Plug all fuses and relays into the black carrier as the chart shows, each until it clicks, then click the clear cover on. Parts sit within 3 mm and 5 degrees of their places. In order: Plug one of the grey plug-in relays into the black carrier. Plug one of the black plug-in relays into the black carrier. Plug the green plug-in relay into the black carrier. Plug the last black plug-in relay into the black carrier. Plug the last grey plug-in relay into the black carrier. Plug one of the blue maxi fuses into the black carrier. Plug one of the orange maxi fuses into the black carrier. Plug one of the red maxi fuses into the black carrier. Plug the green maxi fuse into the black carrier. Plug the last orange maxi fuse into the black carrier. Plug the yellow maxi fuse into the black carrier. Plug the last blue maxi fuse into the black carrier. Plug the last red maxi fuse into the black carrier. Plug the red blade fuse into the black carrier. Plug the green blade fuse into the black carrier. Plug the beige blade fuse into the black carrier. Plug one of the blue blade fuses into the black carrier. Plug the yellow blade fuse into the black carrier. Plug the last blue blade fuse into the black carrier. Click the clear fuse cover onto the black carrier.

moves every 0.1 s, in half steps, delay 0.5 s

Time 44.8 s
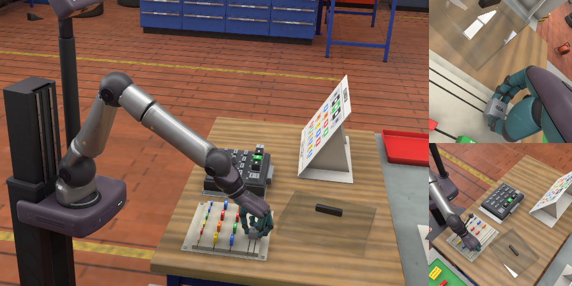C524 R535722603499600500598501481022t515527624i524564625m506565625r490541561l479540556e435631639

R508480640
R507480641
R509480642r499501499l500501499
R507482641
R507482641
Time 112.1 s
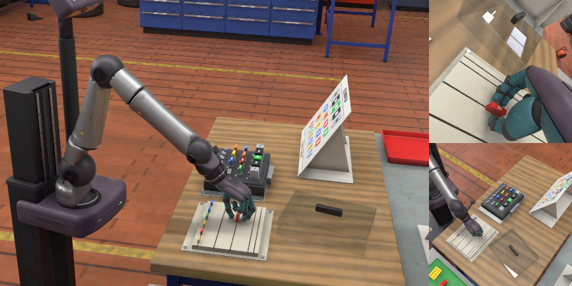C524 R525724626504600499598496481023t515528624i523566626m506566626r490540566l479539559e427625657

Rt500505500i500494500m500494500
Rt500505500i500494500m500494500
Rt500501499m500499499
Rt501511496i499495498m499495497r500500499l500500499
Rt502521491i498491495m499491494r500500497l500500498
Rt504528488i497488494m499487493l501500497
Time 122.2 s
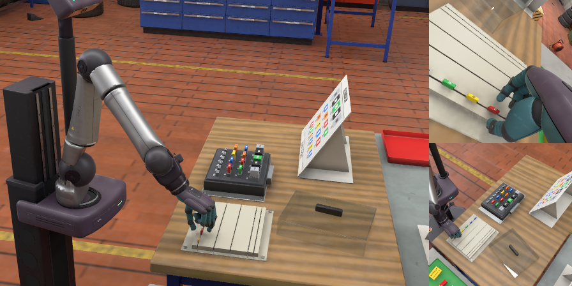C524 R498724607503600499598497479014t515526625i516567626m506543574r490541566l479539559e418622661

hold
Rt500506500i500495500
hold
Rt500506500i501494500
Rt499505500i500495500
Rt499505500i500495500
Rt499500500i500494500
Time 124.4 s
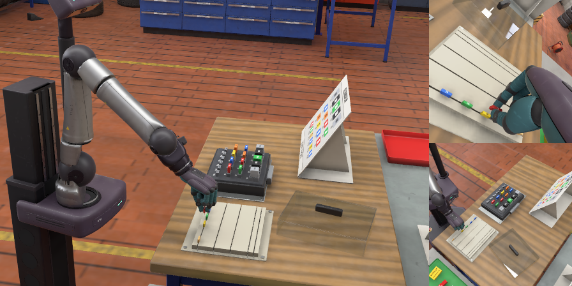C524 R500713624503600499598497478000t515539624i517554625m506544568r490540561l479540555e402620663

R524488644m500501498r499501499
R523488646501504498500
R522488645
R523488643r500502499
R523488643
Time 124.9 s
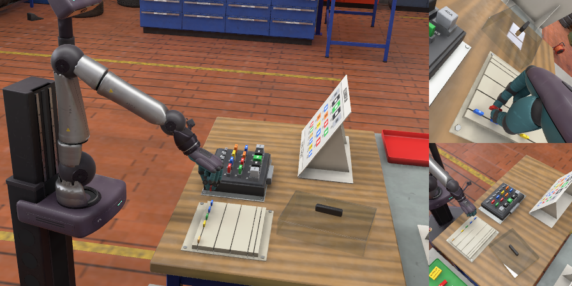C524 R506711652503600499597497477000t515539624i517554625m506544565r490541557l478541552e398620662

R523490643501502498500
R522490645e548510556
R522490645500502500500
R522488645500502500500
R523490643
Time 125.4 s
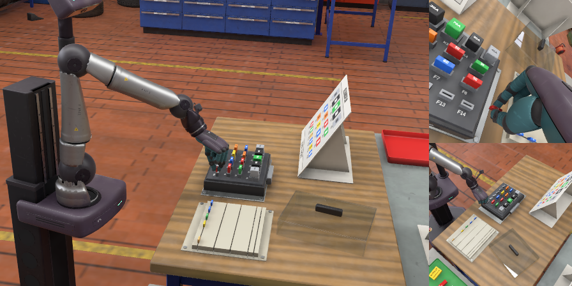C524 R510709681503600499597497475000t515539624i517554625m506545563r490543556l478541551e405620666

R521498638501502498500
R519508625
R513526593503502499500
R507534560
R503528527
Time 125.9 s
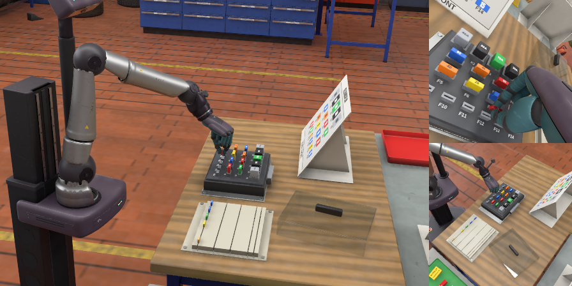C524 R515707709503600499596497474000t515539624i517554625m506545563r490543556l478541551e414623678

R500516512500500500500
hold
hold
hold
R499500497501498505500
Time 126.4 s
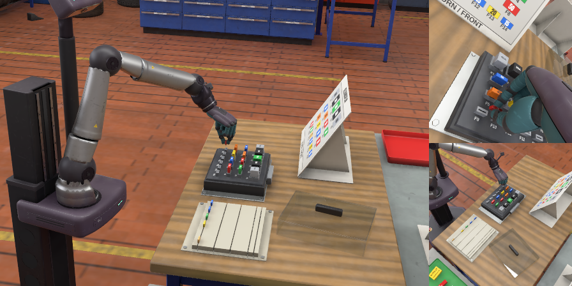C524 R519710729503600499596497472000t515539624i517554625m506545563r490543556l478541551e422627688

R502502497503496511500
R503504495
R502506497
R498508499
R497508498
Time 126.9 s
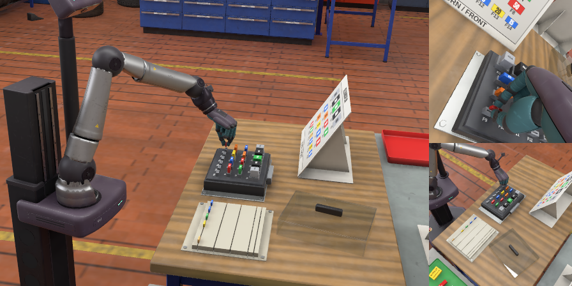C524 R519712730503600499596497473000t515539624i517554625m506545563r490543556l478541551e422627689

R497508498
R498508496t502508498i501491497
hold
hold
R497504498
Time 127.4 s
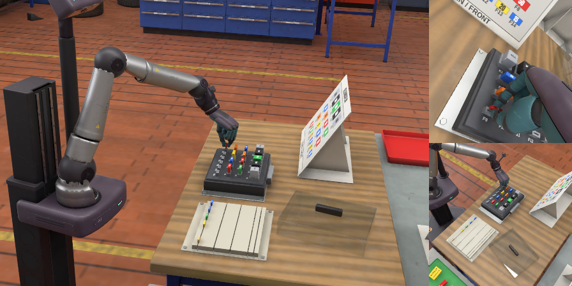C524 R519713730498600500597502474000t515539624i517554625m506545563r490543556l478541551e424628689

hold
hold
R497506498t502516494i503484493m500500501r500499501l500500501
R495508497t504524489i505475488
R494516499t504526488i505474486
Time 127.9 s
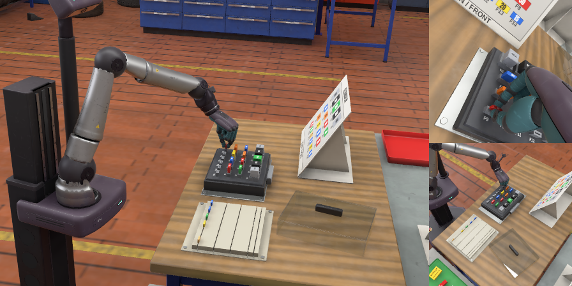C524 R519714730498600500597502474000t515539624i516554625m506545563r490543556l478541551e424628689

R494524499499500502500m500500499r500501500
Ri505474487r500501499l500500499
Ri505475487
R496510500
R498504499
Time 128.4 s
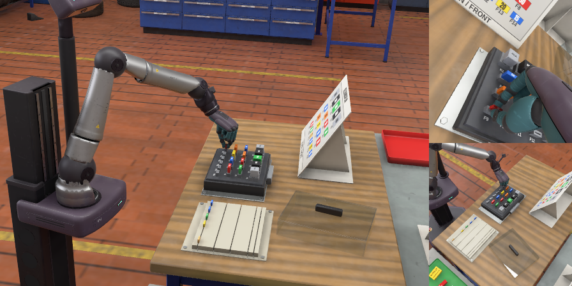C524 R519714730499600500597501474000t515540624i517554625m506545564r490542557l478541552e424628689

R498502499
hold
hold
hold
R498500499t502513495i503486494
